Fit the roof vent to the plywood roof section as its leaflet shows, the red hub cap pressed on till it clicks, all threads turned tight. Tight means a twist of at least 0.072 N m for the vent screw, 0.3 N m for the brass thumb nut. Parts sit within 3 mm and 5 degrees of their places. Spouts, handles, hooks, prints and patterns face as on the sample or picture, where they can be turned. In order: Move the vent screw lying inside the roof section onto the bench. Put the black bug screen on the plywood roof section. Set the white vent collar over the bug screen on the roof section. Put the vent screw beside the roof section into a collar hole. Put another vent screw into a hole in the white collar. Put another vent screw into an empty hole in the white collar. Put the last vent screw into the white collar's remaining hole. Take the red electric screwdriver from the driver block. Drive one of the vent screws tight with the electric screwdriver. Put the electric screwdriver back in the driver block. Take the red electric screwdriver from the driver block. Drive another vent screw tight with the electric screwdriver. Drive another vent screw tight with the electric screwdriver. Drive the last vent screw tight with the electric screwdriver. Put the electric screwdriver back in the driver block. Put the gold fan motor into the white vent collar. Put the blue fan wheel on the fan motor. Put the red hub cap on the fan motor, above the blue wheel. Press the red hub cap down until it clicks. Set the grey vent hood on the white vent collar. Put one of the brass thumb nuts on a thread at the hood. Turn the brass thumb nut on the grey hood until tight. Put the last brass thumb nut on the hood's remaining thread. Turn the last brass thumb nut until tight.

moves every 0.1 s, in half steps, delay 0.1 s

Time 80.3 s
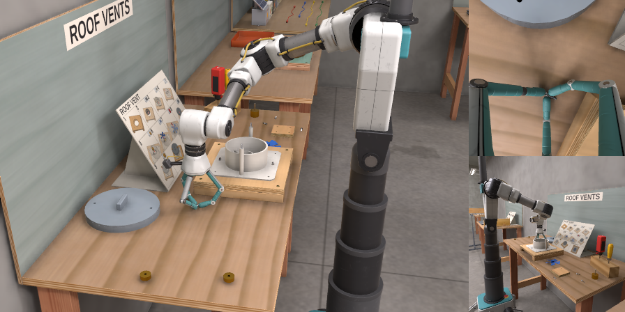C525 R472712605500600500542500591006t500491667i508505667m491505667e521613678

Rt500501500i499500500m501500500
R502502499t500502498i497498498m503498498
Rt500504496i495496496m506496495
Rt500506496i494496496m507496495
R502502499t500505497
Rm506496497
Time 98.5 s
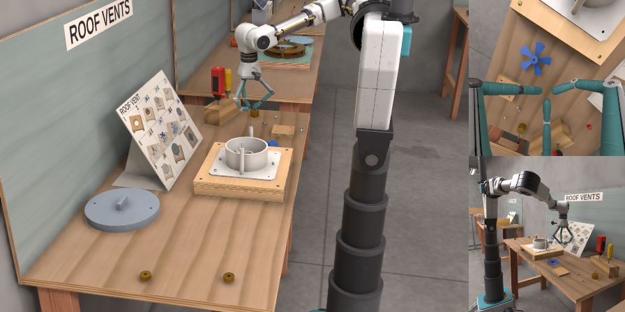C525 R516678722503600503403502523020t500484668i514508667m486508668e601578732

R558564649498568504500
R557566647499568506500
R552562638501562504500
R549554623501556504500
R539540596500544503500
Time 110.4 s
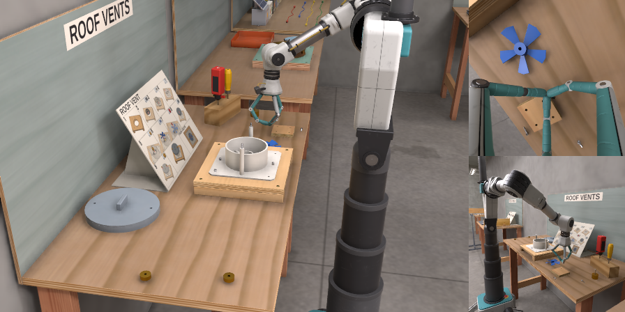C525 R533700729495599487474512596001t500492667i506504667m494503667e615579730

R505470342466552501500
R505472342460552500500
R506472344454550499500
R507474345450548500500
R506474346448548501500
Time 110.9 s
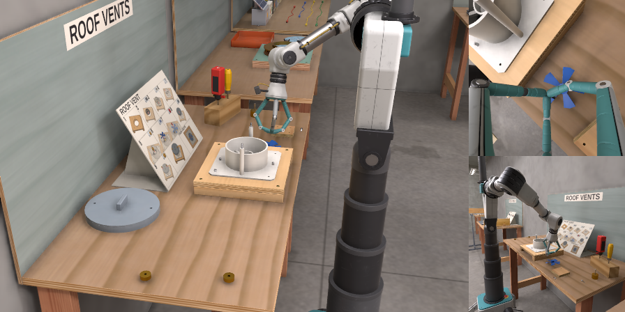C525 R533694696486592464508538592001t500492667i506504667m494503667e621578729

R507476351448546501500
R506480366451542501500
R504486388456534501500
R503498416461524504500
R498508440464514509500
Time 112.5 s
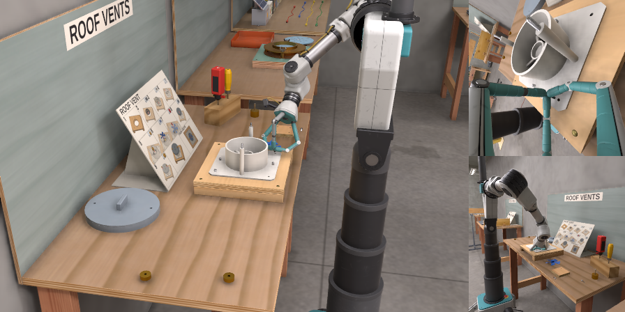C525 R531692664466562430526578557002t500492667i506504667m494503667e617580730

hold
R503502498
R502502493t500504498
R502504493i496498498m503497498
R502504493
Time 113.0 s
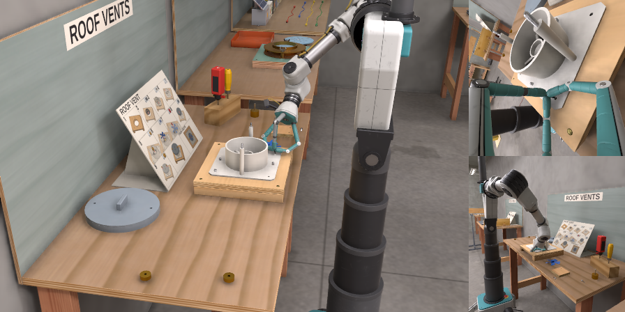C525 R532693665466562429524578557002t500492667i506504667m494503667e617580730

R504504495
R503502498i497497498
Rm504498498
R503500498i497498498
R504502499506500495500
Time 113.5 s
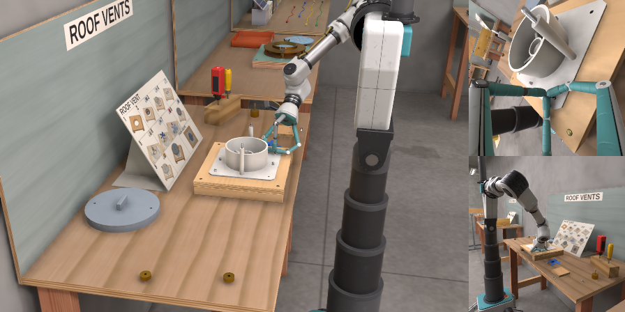C525 R532694664466562429524578558002t500492667i506503667m494503667e616580730

R504502502514500492500
R505500504523500488500
R502498503529500486500
R501496502524500489500
hold
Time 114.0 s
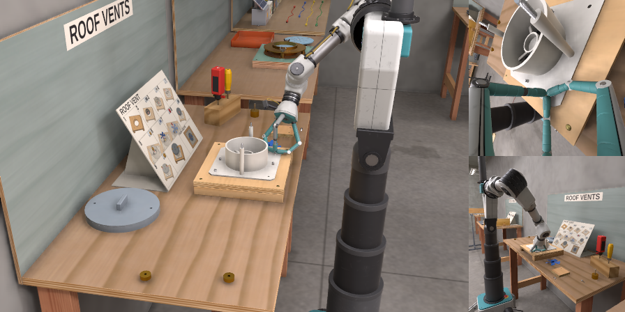C525 R533695666471572437528569567002t500492667i507503668m494503668e618580730

hold
hold
hold
Rt500502499i495499497
R504498502508500497500
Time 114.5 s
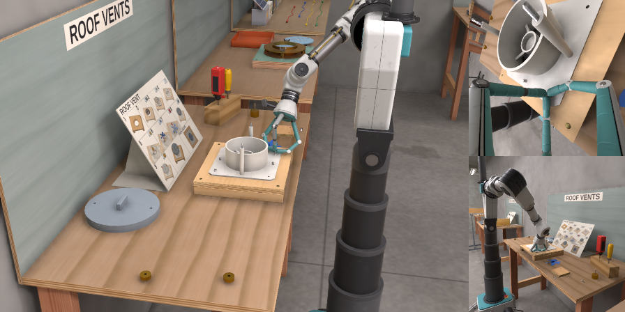C525 R533695666472576441530566570002t500493666i507503668m493503668e619579730

R505496504518500491500
R508496507529500486500
R506496508537500483500
R505496506535500484500t500504498i499498499m502498499
R504498509530502487500
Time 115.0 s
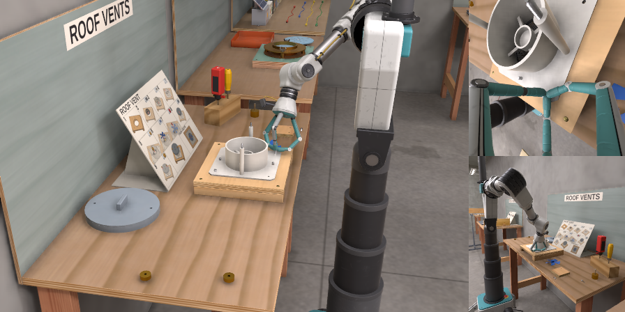C525 R534696668479586453534551579001t500491667i504503666m495503667e619579730

R506500511521502492500
R506502511
R505502506
R504502505i497497497m501496498
R505500504t500502499i498498498m501498498
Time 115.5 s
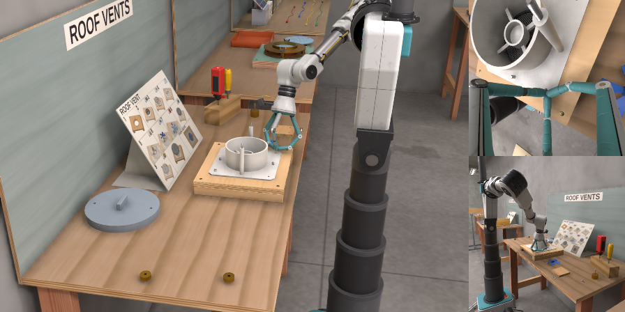C525 R535696671483592464537540584002t500491666i505504668m494504668e617580730

R505500504t500501500i500500499m500500499
R506498501t500499500i501501501m500500499
R506496501t500498500i502502501m499501499
Rt500498500i503502501
R500496497t500498500i503502500m498502500
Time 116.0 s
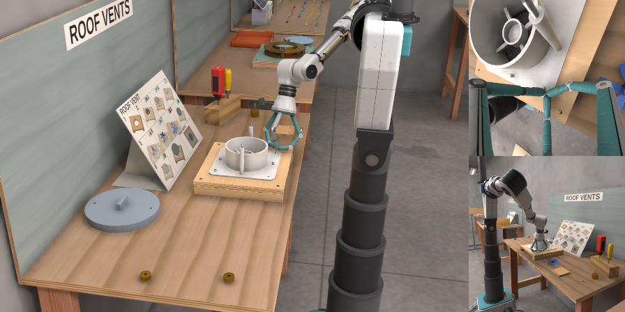C525 R536696672483592464537540584006t500488667i507505667m493505668e618579730

hold
Ri503501500m497502500
R502496496m497501500
hold
Rt500500501m499499500
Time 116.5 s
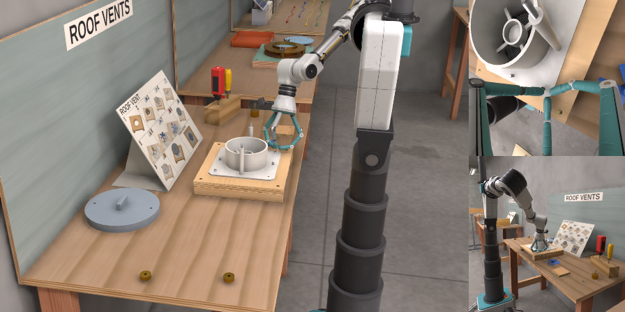C525 R535696672483592464537540584013t500487667i511506668m489507668e618579730

R500494497t500497501i503502500m497501500
R499480498502500499500
R493458500508500497500t500497500
R468428501522500489500
R442402503539500481500
R416378505548500477500
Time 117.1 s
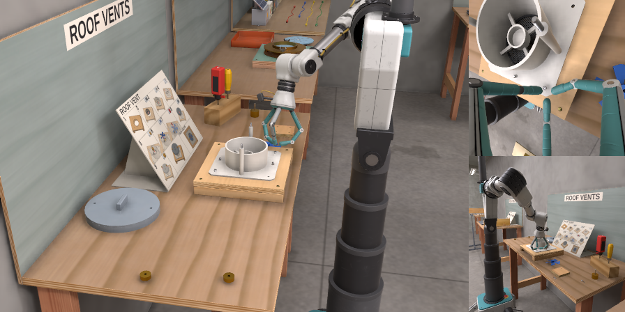C525 R534691673485593467538536585019t500484668i514508668m486508668e618579730

R403366507551500478500e357512512
R407364509541500482500e364500504
R417374512530500487500e384484498
R437400509518500491500e419484495
R455428506511500494500
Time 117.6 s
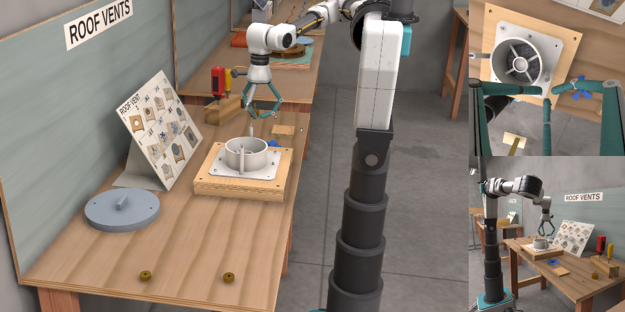C525 R516664677498600497540504591019t500484668i514508668m486508668e590580731

R474456502
R490478500
hold
hold
hold
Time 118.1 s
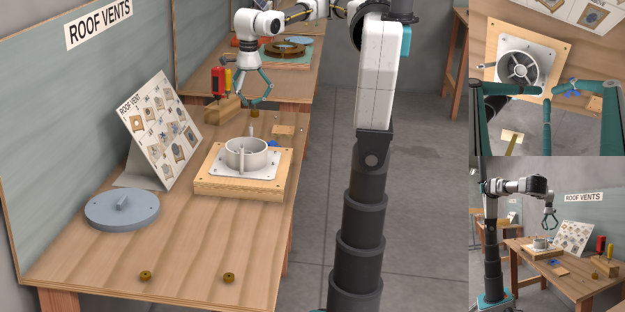C525 R511657678500600500541500591019t500484668i514508668m486508668e586579731

hold
hold
hold
R502500499
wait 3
B501500500
B509500500
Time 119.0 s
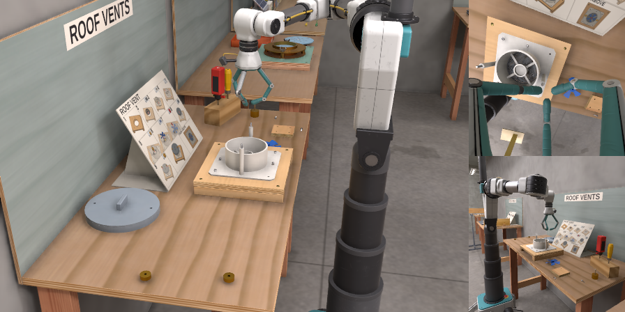C525 R511658678500600500540500591019t500484668i514508668m486508668e586579731

B523499499
B533499498
B533499499
B521500500
hold
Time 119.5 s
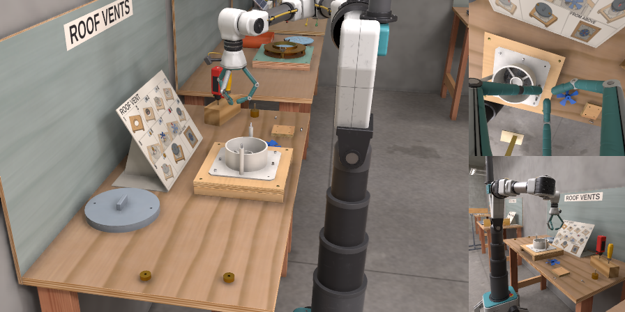C525 R497658682501600500541500591019t500484668i514508668m486508668e573579734

hold
hold
hold
hold
hold
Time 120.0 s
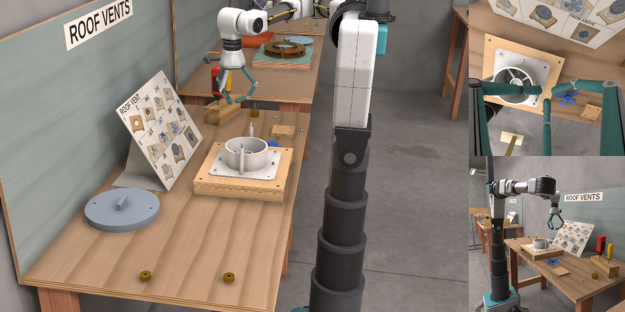C525 R498658682500600500541500591019t500484668i514508668m486508668e573579734

hold
R502498496500484500500
R501500502500470500500
R510506520500456500500
R525516547500454500500
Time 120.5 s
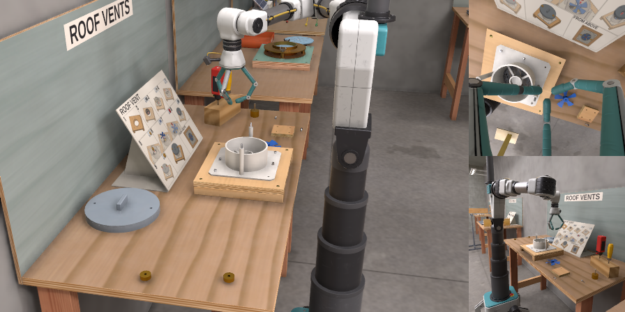C525 R499658682500600500532500595019t500484668i514508668m486508668e573579734

R542530583500466500500
R554544614501484502500
R562552634501498502500
R565554641501504502500
R566554643500506500500
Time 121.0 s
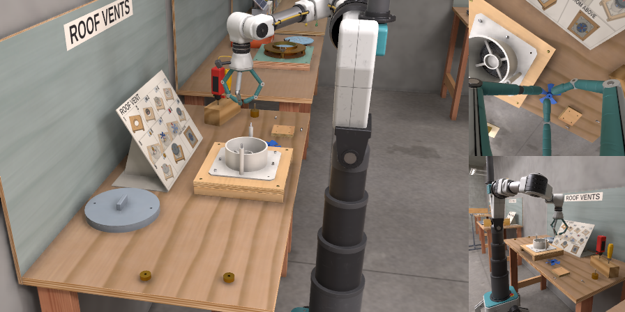C525 R508667704500600499516501599019t500484668i514508668m486508668e594579735

R567554644502506499500
R569554643503506500500
R569556643503508500500
R569556643
R567554644501508502500
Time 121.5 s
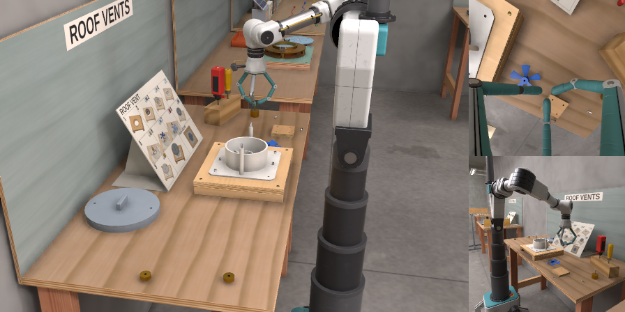C525 R522679734500600499520500598019t500484668i514508668m486508668e609576732

R566554643501508502500
R567554644503508500500
R568554642502506499500
R566554643503506500500
R560550632503506500500
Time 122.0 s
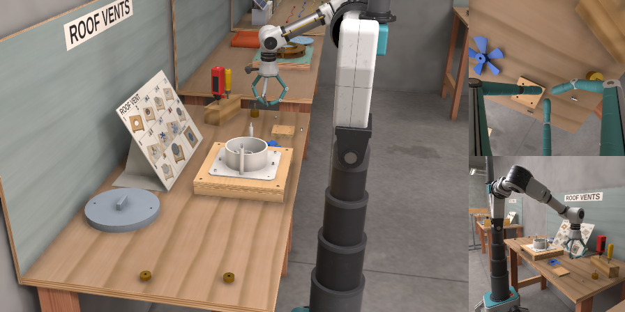C525 R534689760500600499525501597019t500484668i514508668m486508668e612575732

R554542617503506500500e472520506
R544532589e474520505
R532522563
R518510534501502502500
R509502516
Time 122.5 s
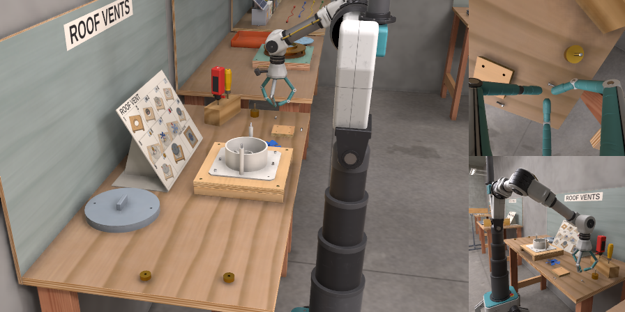C525 R543698782500600500528500596019t500484668i514508668m486508668e607578733

hold
hold
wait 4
R501496494
hold
hold
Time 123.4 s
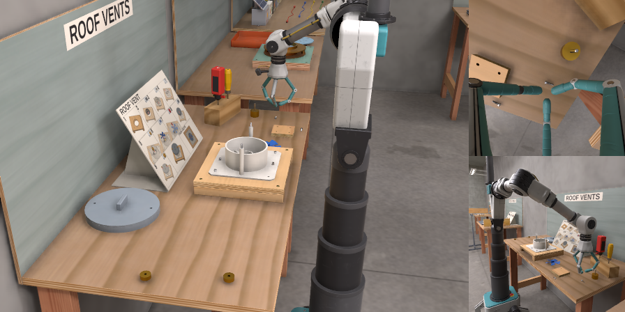C525 R543698783500600500528500596019t500484668i514508668m486508668e607578733

hold
R500518497502492499500
R499540496502484499500
R499562496502482499500
R500568493500484500500
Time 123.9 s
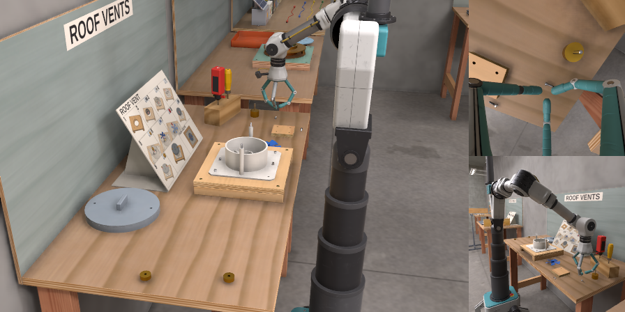C525 R543703782500600500522500598019t500484668i514508668m486508668e605579733

R502558496
R502544496
R502524496
hold
R502502496
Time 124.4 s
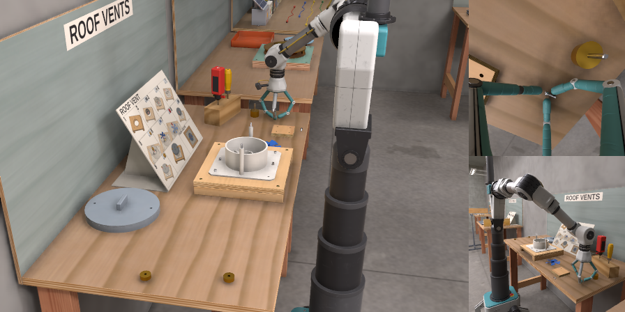C525 R543712782500600500518500598019t500484668i514508668m486508668e600582734

hold
hold
hold
Rt500505500i496497500m505497500
hold
Rt500505500i496497500m505497500
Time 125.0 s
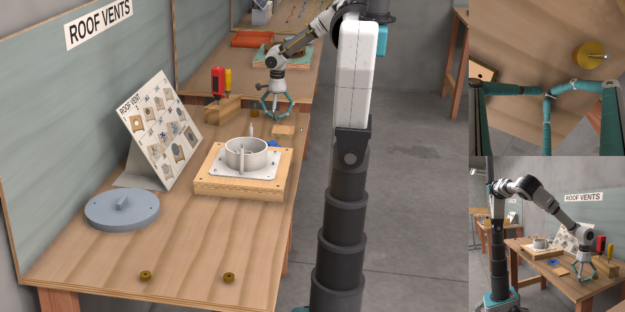C525 R543712782500600500518500598011t500488668i511506668m490506668e600582734

Rt500505500i496497500m505497500
Rt500505500i496498500m505497500
Rt500505500i495498500m505497500
Rt500501499i498499499m502499498
R500500497t500504496i495497496m505497495
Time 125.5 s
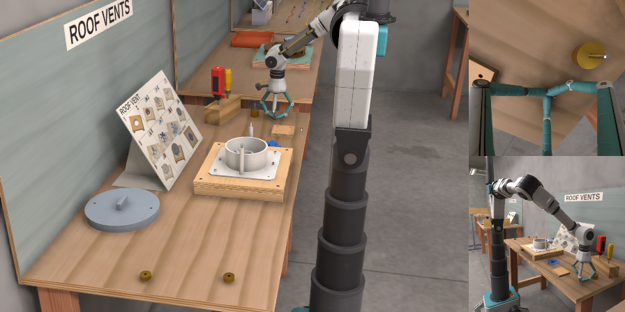C525 R543712782500600500518500598003t500492669i507504669m494504669e600582734

Rt500506495i493495494m507495494
Ri493496495
R502498496
R502500496
R502502496i494496497
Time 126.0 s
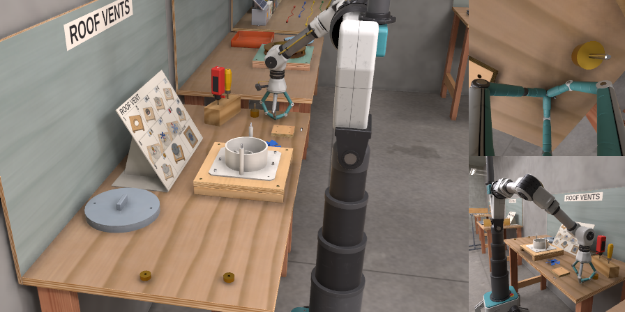C525 R543713782500600500518500598002t500492667i506504666m495504667e600583734

hold
hold
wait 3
R502492496
R502484496
R500466493
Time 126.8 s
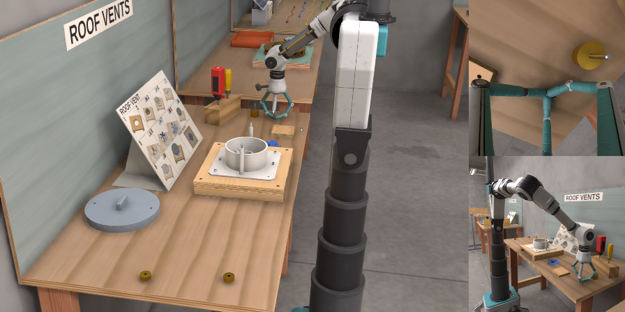C525 R543713782500600500518500598001t500492666i506504667m495504667e600583734

R496452485499498498500
R482450451496490498500
R464458415492480496500
R446466380491472494500
R438470362488468494500
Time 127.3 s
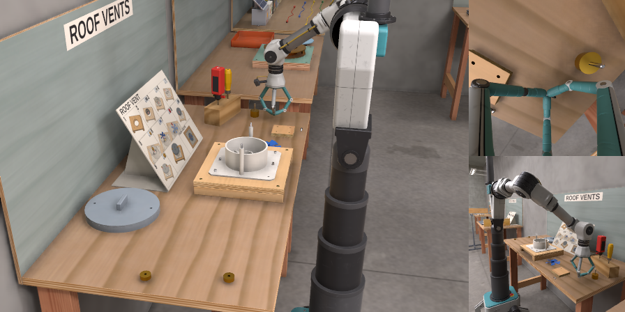C525 R539705774501600498512502599001t500492666i506504667m495504667e604580733

R433474353488466494500
R432474351485464494500
R433474348482464493500
R431474350480466493500
R431476350477466492500
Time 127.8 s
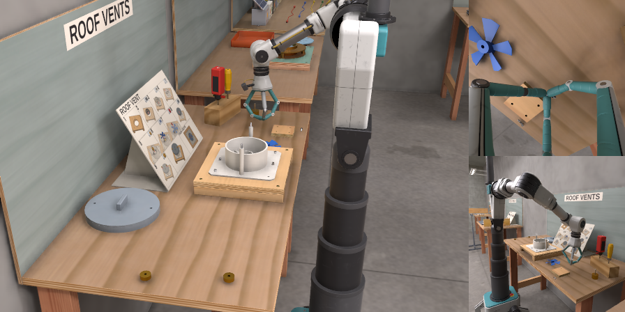C525 R528701747507599491490510599001t500492666i506504667m495504667e600581734

R432476351474466492500
R432476351470466490500e414526501
R432476351467466489500e399526498
R432476354465468486500
R430476355462468486500
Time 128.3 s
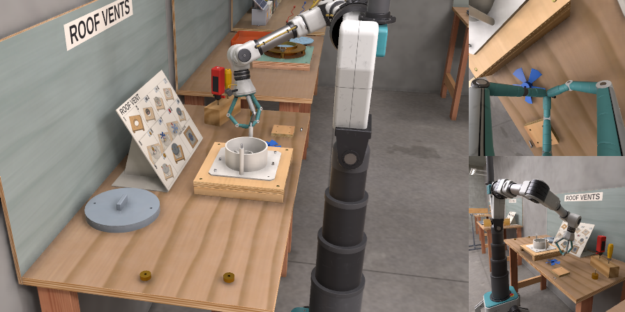C525 R513696713518595474467531589001t500492666i506503667m495504667e581587734

R430476355459468485500
R431478357459468485500
R438480366462472486500i494496496m505495497
R448486382466476488500
R466496411468484487500
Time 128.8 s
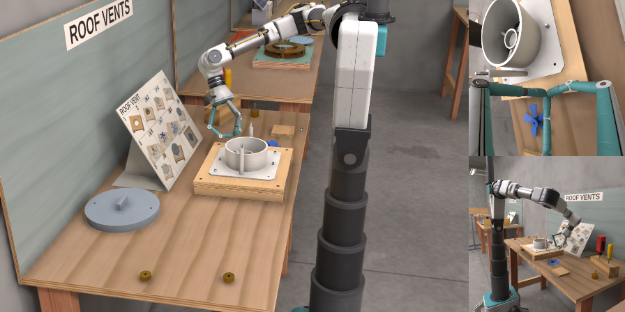C525 R500691684535582456454556569001t500492666i506503667m494503667e556595728

R485506436468490484500e432534466
R500516460471494481500
R507518475475498483500
R508512487484500489500
R507506492
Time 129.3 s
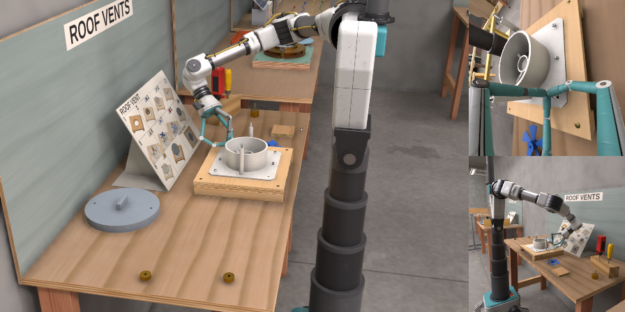C525 R498692673547568443458574553001t500492666i506503667m494503667e546602723

hold
hold
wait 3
R502498499
R503498500
hold
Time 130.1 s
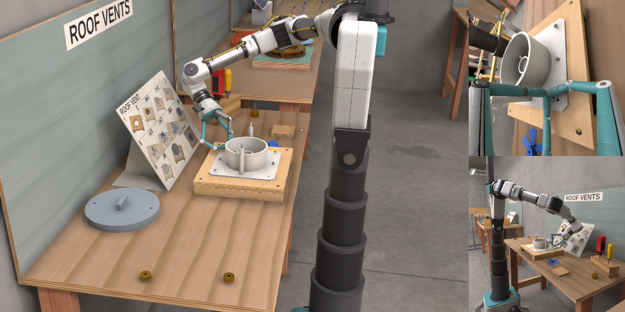C525 R498693672547566441459575551001t500492666i506503667m494503667e545602722

hold
hold
hold
R496498501500500497500i495496497m504495498
R492498503499500496500t500504497i496496497m504496498
R492498503t500504498i496497497m503496498
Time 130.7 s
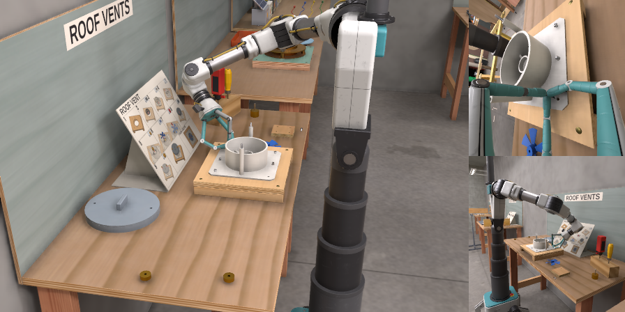C525 R498693673548566441459576551001t500492667i506503667m494503667e545602722

hold
R502500499i497497498m503496499
R506502498t500504498
R506504498
R506504498i497498498
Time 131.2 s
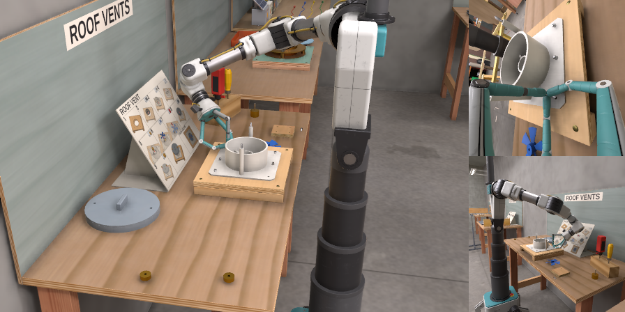C525 R497693673549564441460577551002t500492667i507503667m494503667e544603721

R503504498
R502502499
hold
hold
R500500500506500505500m502497498
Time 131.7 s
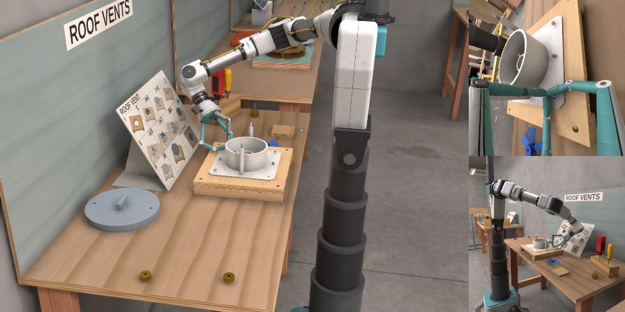C525 R498694674549564441460576551002t500492667i507503667m494503667e544604721

R498500501513500510500
R497498502520500517500
R498498504525500521500
R497496502520500517500
R497496502513500510500
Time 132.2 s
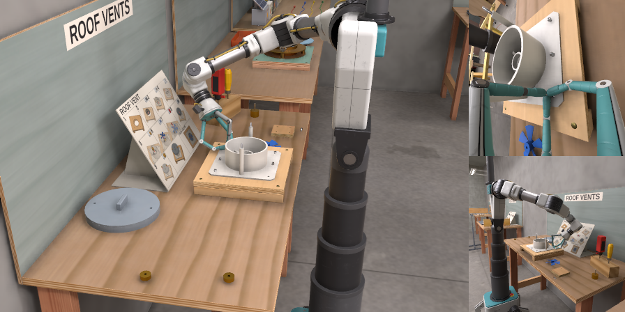C525 R497695675543574449454567559002t500492667i507503667m494503668e549600724

R498498501
hold
hold
hold
R500496500512500509500
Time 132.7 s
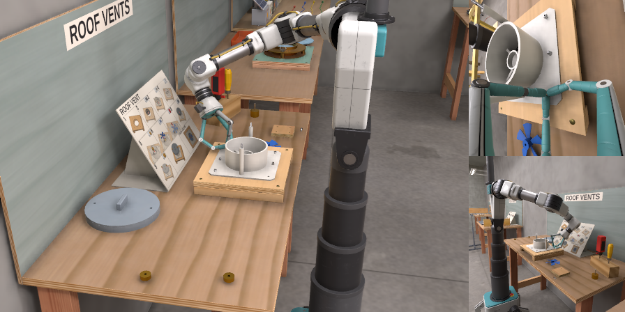C525 R496696675540578452452563561002t500492666i507503667m493502668e549599725

R497496502521500519500m505498498
R495496506531500525500
R495496506532500526500
R493498508527500523500
R492500509520500517500
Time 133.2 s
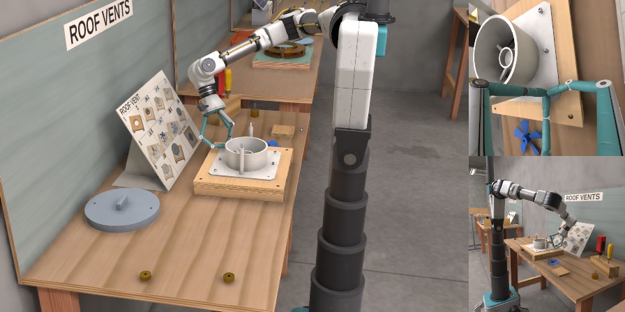C525 R495696677530589465445546569002t500491667i507503667m494502667e555596728

R493502508513500510500
R495504506e501492502
R496500505
R496498505t500502499i497498498m503498497
Rt500501500i499500500m501499499
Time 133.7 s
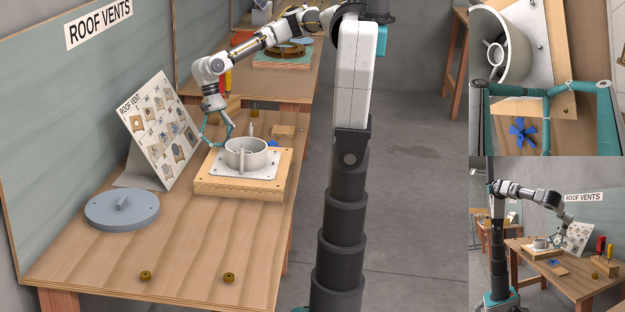C525 R493696679524593471442537572002t500492666i507503667m494503669e556595728

R498498504t500500499i500501500m500501500
R498498501t500500499i502502500m498501501
R500496500t500500499i503502500m497502501
Rt500499499i503502500m497502500
Rt500499499i503501500m497502500
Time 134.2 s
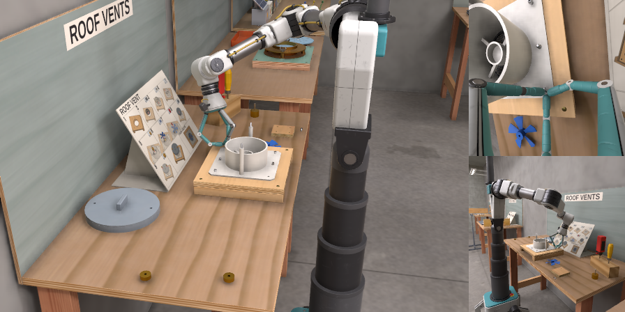C525 R493696680524593472442537573007t500489667i509504667m492504669e556594728

Rt500499499
Rt500500501m497502500
Rt500500501i500501500m498501499
Rt500500501i500501501m499501499
hold
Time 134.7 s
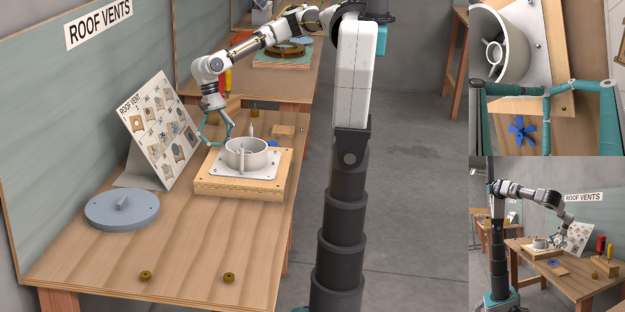C525 R493696680524593471442537572012t500488667i511505667m488506668e556594729

Rm501500500
hold
R502494499t500498501i501501500m500501500
R504482505501504502500
R511474519504508502500
R533478548510522503500
